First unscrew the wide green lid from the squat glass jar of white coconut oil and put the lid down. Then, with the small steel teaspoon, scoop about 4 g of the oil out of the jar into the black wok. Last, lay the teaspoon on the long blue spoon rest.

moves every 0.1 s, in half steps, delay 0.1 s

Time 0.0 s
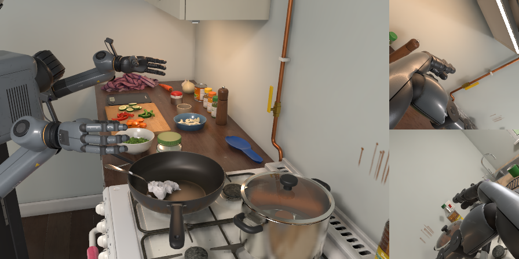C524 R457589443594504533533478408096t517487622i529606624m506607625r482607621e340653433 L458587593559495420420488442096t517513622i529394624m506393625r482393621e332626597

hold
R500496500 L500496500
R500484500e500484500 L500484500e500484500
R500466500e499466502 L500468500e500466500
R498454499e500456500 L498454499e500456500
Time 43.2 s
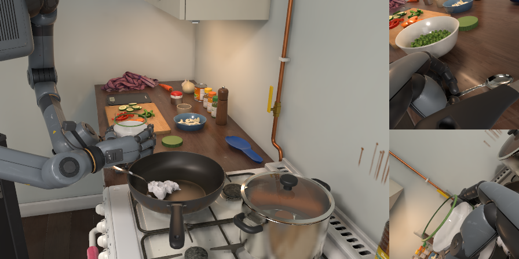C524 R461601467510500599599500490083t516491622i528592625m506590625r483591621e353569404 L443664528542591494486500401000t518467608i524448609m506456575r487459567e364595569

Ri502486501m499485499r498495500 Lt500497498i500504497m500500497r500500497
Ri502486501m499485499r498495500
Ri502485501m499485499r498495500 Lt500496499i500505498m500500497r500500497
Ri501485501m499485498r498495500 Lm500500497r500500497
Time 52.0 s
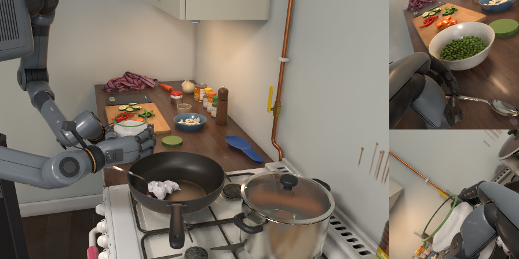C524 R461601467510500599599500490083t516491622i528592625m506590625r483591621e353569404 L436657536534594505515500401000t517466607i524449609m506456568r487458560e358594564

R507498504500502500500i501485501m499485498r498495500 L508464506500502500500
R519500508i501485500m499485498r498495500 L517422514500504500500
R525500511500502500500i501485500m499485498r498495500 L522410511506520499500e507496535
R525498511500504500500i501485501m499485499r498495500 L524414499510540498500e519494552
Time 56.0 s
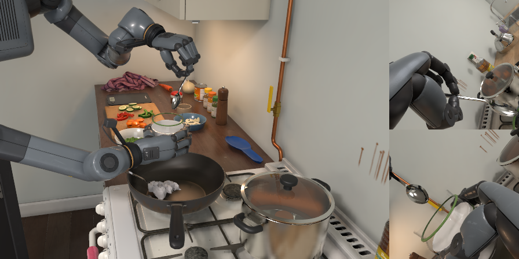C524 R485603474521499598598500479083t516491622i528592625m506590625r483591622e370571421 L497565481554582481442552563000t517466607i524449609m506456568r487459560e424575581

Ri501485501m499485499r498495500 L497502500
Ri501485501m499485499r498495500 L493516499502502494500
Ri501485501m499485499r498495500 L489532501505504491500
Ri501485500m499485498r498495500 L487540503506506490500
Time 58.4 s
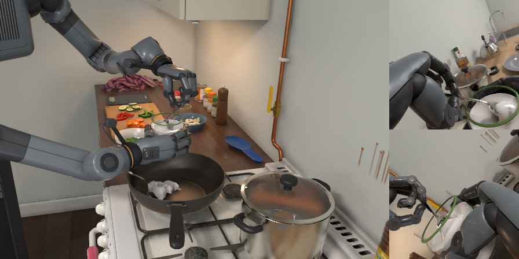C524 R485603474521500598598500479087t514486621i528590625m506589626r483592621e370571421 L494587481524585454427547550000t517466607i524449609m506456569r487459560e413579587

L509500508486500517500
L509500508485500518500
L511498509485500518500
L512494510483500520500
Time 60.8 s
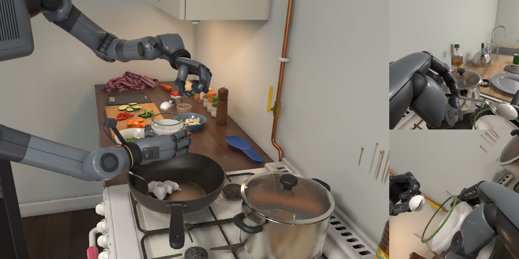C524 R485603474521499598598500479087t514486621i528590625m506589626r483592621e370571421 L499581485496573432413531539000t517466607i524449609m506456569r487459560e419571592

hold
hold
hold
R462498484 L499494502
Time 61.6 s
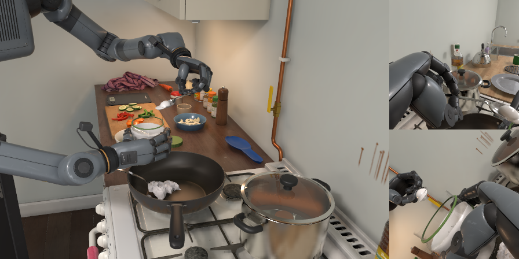C524 R469603467521500598598500479087t514486621i528591625m506589626r483592621e357573411 L500580485496573432413532539000t517466607i524449609m506456569r487459560e420571592

R413478464 L537532474526488493500
R420466465 L544546469530484492500
R423454464 L537556471530482492500
R422446466 L521564478529482490500
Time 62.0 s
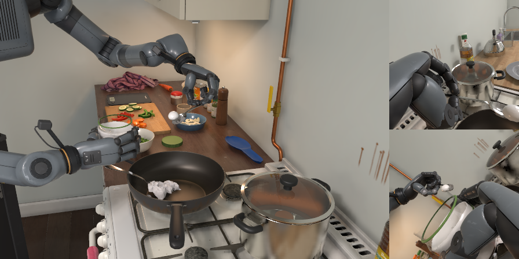C524 R451598459521500598598500479087t514486621i528591625m506589626r483592621e338571401 L507588480506584446411529536000t517466607i524449609m506456569r487459560e424574583

R423450470 L505568488530482489500m500500499
R452466483 L497570495530482486500t501497499i500504497r500500499
L495574496530482486500t501496499i500505497m500499498r500499499
R502496501500496500500 L497578497529482487500m500499498r500499498
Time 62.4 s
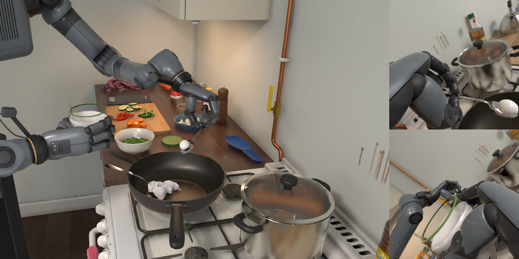C524 R438590454521500598598500479087t514486621i528591625m506589626r483592621e324563394 L509603478519593468410530531000t517466607i524449609m506456568r487459560e423579572

R504500501500498500500 L500578497526482488500
L498576496520486488500e486516467
L494568495515492492500
L493540499507496495500t501498499i500504497
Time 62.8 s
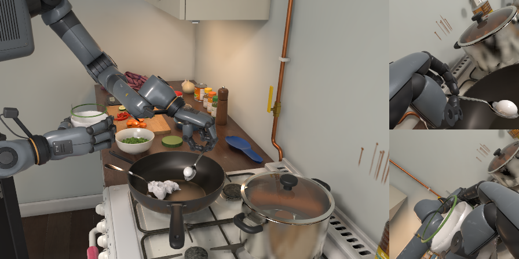C524 R439590454520500598598500480087t514486621i528591625m506589626r483592621e324563394 L510620478530595487409532525000t517466607i524450609m506455566r487458558e419584564

L496514502t501498500m500501501r500501501
L500502503m500501502r500501502
L502500501500500500500
hold
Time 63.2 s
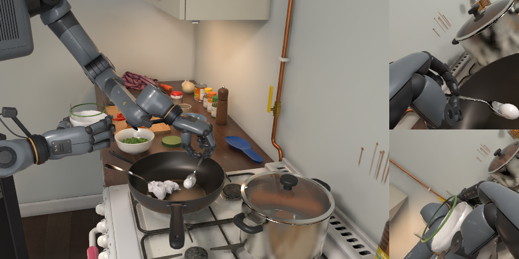C524 R439590454520500598598500480087t514486621i528591625m506589626r483592621e324563394 L509623478531594489409533525000t517466608i524450609m506456567r487459559e418585562

hold
hold
hold
hold
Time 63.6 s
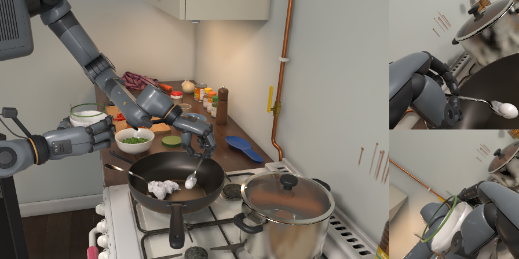C524 R439590454520500598598500480087t514486621i528591625m506589626r483592621e324563394 L510623478531594490409533525000t518466608i524450609m506456568r487459560e418585562

hold
hold
L497514497
L494528495
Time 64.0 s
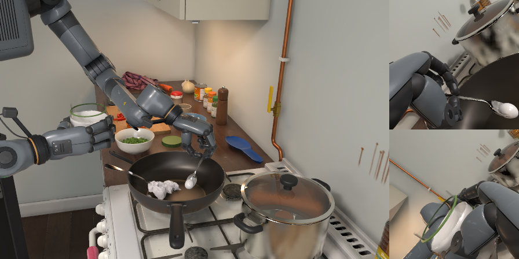C524 R439590454520500598598500480087t514486621i528591625m506589626r483592621e324563394 L510624478531594489409533525000t518466608i524450609m506456568r487459560e418585562

L494532495
L494530498
L497520503
L502510510
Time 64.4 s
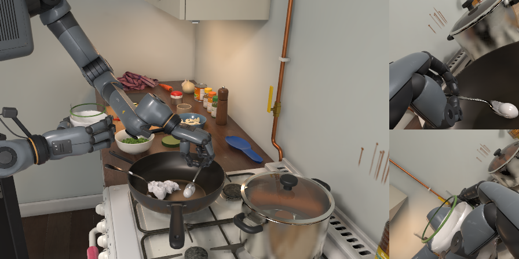C524 R439590454520500598598500480087t514486621i528591625m506589626r483592621e324563394 L509631477531594490409533525000t518466608i524450609m506456568r487459560e417587560

L506502515
L506500515
L506500515
L507500516
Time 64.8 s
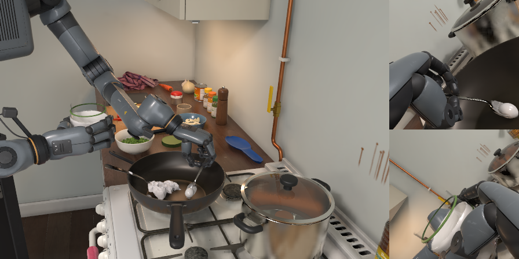C524 R439590454520500598598500480087t514486621i528591625m506589626r483592621e324563394 L510631479531594489409533525000t518466608i524450609m506456568r487459560e417587561

L507500516
L507500516
L506498515
L506492515
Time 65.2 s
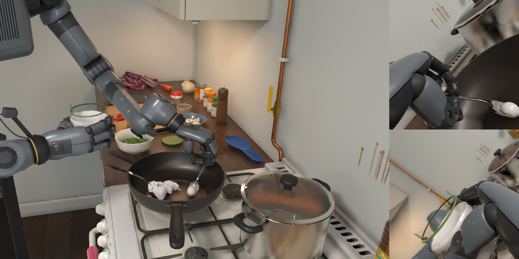C524 R439590454520500598598500480087t514486621i528591625m506589626r483592621e324563394 L512632483531594490409533525000t518466608i524450609m506456568r487459560e417586563

L504484511
L502474507
L500460503e511490515
L500452503e513488516
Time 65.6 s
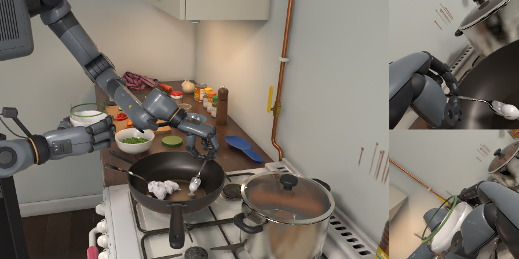C524 R439590454520500598598500480087t514486621i528591625m506589626r483592621e324563394 L513628485531594489409533525000t518466608i524450609m506456568r487459560e417586565

L499468502
L499488502
hold
hold
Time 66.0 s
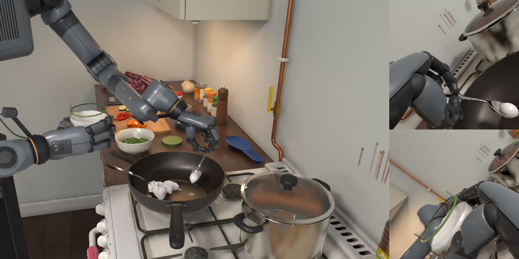C524 R439590454520500598598500480087t514486621i528591625m506589626r483592621e324563394 L513622485531594489409533525000t518466608i524450609m506456568r487459560e419584567

hold
hold
hold
L487502481507500495500
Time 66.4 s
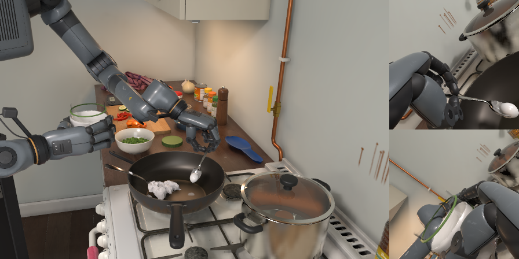C524 R439590454520500598598500480087t514486621i528591625m506589626r483592621e324563394 L513622485531594490409533525000t518466608i524450609m506456568r487459560e419584567

L477506462513500490500
L472508453515500489500
L473510454512500489500
L478512464511500491500
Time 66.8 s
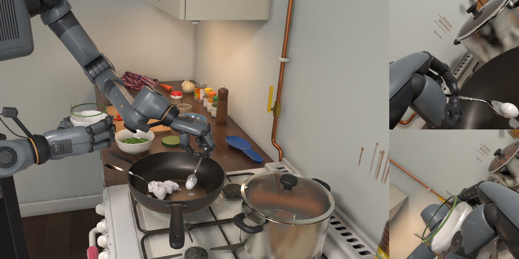C524 R439590454520500598598500480087t514486621i528591625m506589626r483592621e325563394 L508624478538593498411537528000t518466608i524450609m506456568r487459560e418586562

L484516476508500494500
L492518491504500495500
L497518500
L501514506
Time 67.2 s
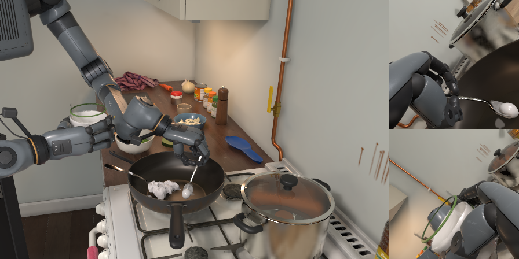C524 R439590454520500598598500480087t514486621i528591625m506589626r483592621e324563394 L506627473542591502413539530000t518466608i524450609m506456568r487459560e417587556

L502508507
L505506509
L505504512
L506502515
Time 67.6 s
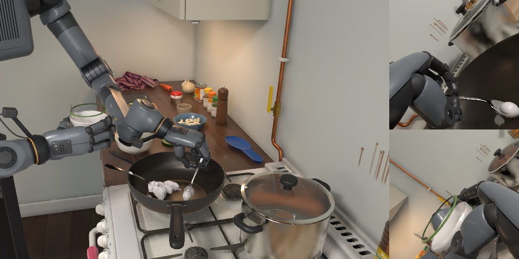C524 R439590454520500598598500480087t514486621i528591625m506589626r483592621e325563394 L507629475542591502413539530000t518466608i524450609m506456568r487459560e417587557

L507500516
L507500516e507496514
L507500516
L507498516
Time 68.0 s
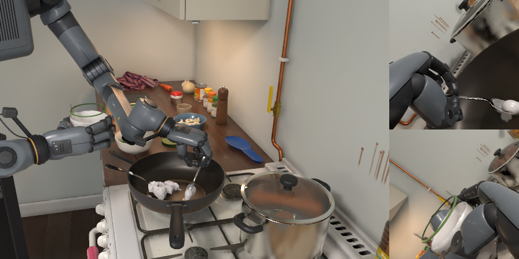C524 R439590454520500598598500480087t514486621i528591625m506589626r483592621e324563394 L509630478542591502413539530000t518466608i524450609m506456568r487459560e417586559

L507498516
L507496516
L506490515
L504482511
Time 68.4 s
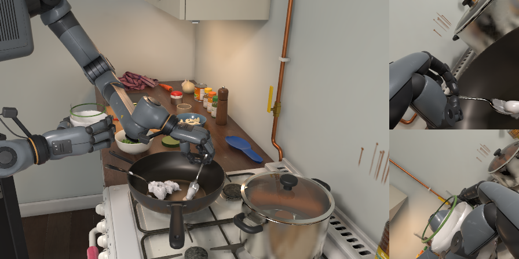C524 R439590454520500598598500480087t514486621i528591625m506589626r483592621e324563394 L510629482542591502413539530000t518466608i524450609m506456568r487459560e418586561

L502474507
L500460503
L500452503
L499466502
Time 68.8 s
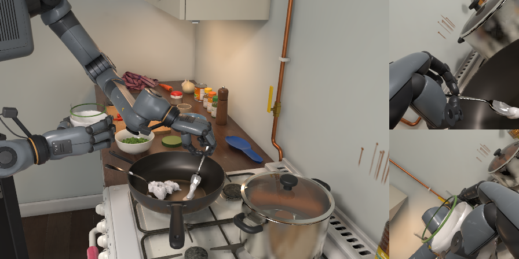C524 R439590454520500598598500480087t514486621i528591625m506589626r483592621e324563394 L511622483542591502413540530000t518466608i524450609m506456568r487459560e418585564

hold
hold
hold
hold
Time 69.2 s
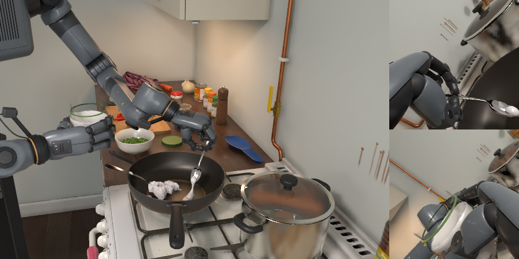C524 R439590454520500598598500480087t514486621i528591625m506589626r483592621e324563394 L511620483542591502413539530000t518467608i524450609m506456568r487459560e419585564

hold
hold
hold
hold
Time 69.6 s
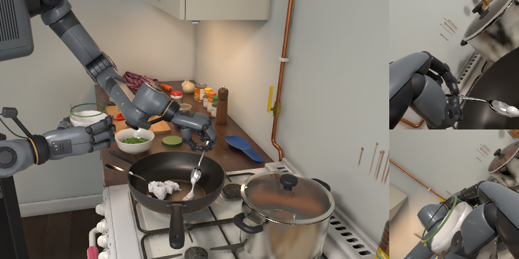C524 R439590454520500598598500480087t514486621i528591625m506589626r483592621e324563394 L511620483542591502413539530000t518467608i524449609m506456568r487459560e419585564

hold
L495508478
L493516455
L492518447
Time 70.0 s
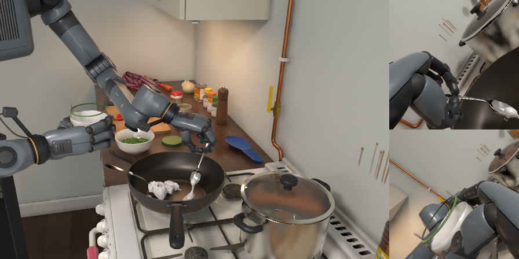C524 R439590455520500598598500480087t514486621i528591625m506589626r483592621e324563394 L510621480542591502413539530000t518467608i524450609m506456568r487459560e419585563

L493520450e508498460
L492522460
L495522475
L496522492
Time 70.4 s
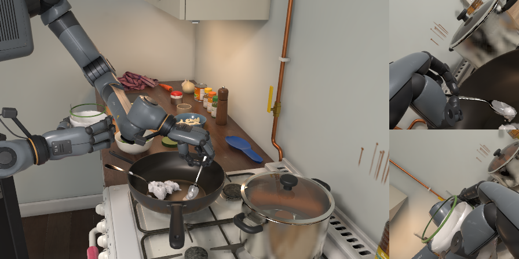C524 R439590454520500598598500480087t514486621i528591625m506589626r483592621e324563394 L509625470542591502413539530000t518467608i524450609m506456568r487459560e420585553

L500518500
L502512507
L504506508
L504504511
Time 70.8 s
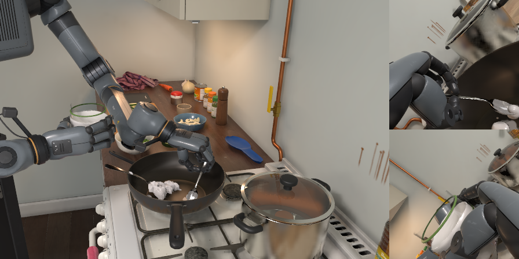C524 R439590454520500598598500480087t514486621i528591625m506589626r483592621e324563394 L509630470542591502413539530000t518466608i524450609m506456568r487459560e420585552

L505504512
L506502515
L507500516
L507498516
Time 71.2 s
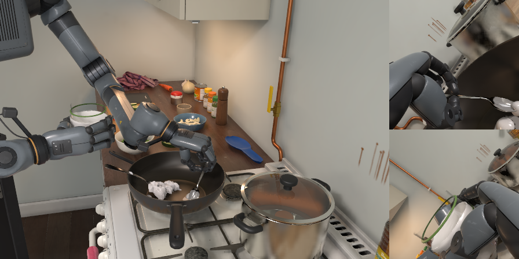C524 R439590454520500598598500480087t514486621i528591625m506589626r483592621e324563394 L511630472542591502413539530000t518466608i524450609m506456568r487459560e420585553

L507500516
L506500518
L506500518
L507496516
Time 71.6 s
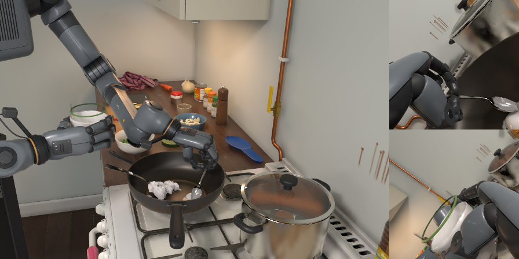C524 R439590454520500598598500480087t514486621i528591625m506589626r483592621e324563394 L513631476542591502413539530000t518466608i524450609m506456568r487459560e420585555

L507492514
L505484512
L504474508
L501460506
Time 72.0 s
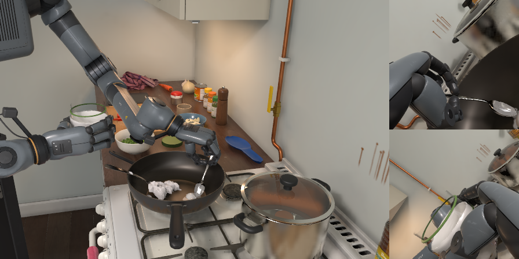C524 R439590454520500598598500480087t514486621i528591625m506589626r483592621e324563394 L514628479542591502413540530000t518466608i524450609m506456568r487459560e420585558

L499452502e513490513
L499466502e511492509
hold
hold
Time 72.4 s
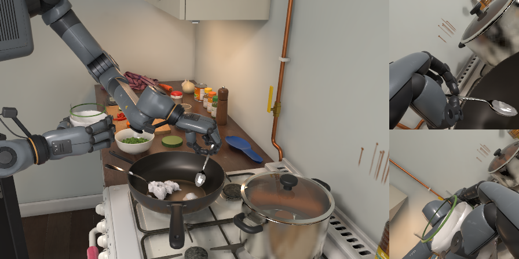C524 R439590454520500598598500480087t514486621i528591625m506589626r483592621e324563394 L514621479542591502413539530000t518466608i524450609m506456568r487459560e422583560

hold
hold
L503454518
L508414543500498500500
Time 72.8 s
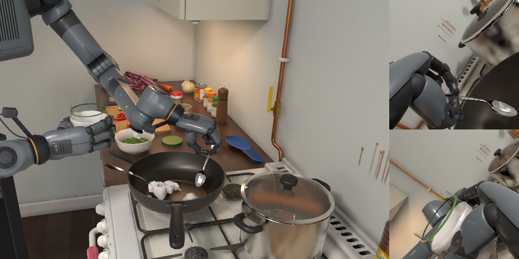C524 R439590454520500598598500480087t514486621i528591625m506589626r483592621e324563394 L514620479542591502413539530000t518467608i524450609m506456568r487459560e422583560

L513422571493490499500
L517452592486480498500
L519482605478470498500t500497499e473504551
L523504610474466497500t500496499e466508544
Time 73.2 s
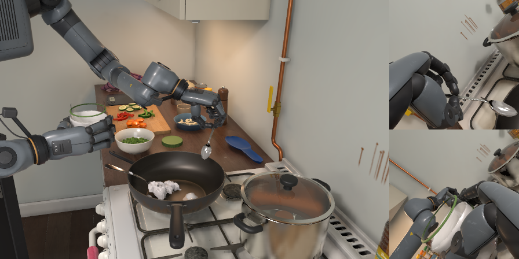C524 R439590454520500598598500480087t514486621i528591625m506589626r483592621e324563394 L518605496543591499411542517000t518466608i524450609m506456568r487459560e421582570

L523516610473464498500i500505497m500500499r500499499e459512536
L523516610473464498500m500499498e461510528
L521514612473464498500r500499498e465510523
L521514612473464498500t501497499i500504497r500500499e469508518
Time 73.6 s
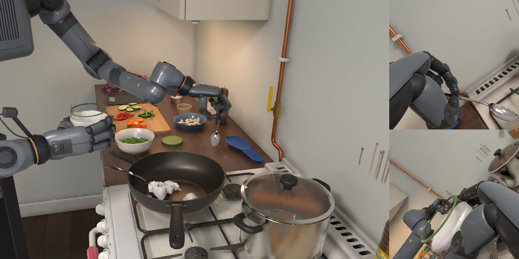C524 R439590454520500598598500480087t514486621i528591625m506589626r483592621e324563394 L523609520544589492411543484000t517466608i524450610m506456567r487458559e413584578

L521518612473464501500e473508514
L521522609473464501500t501498499m500501501r500501501e478506508
L521530606472466503500m500501502r500501502e482506503
L521540603472466503500e488506498
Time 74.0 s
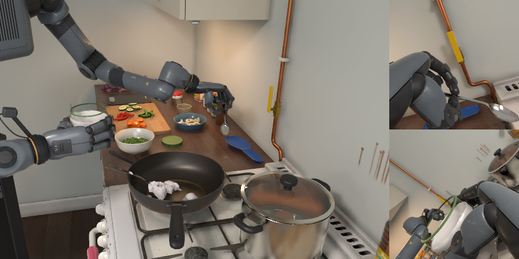C524 R439590454520500598598500480087t514486621i528591625m506589626r483592621e324563394 L528612541547587486418537456000t517466608i524450609m506456566r487458559e407586582

L519554596472466503500e495508491
L515566591472464503500e500508484
L515572585471466504500
L516576581472466505500t502497499
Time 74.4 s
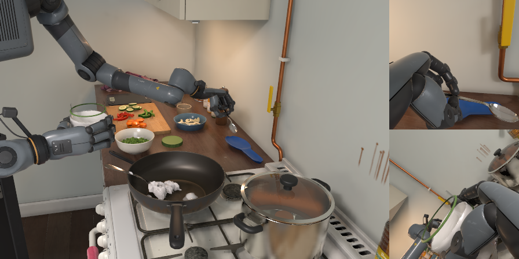C524 R439590454520500598598500480087t514486621i528591625m506589626r483592621e324563394 L533626564549584478434520427000t517466607i524450609m506456568r487459560e405587580

L516576578471466507500t502496499m500500499r500500499
L516578578471468507500i500505496r500499499
L514578580478476505500t501496499m500499498r500499498
L514572574486482504500
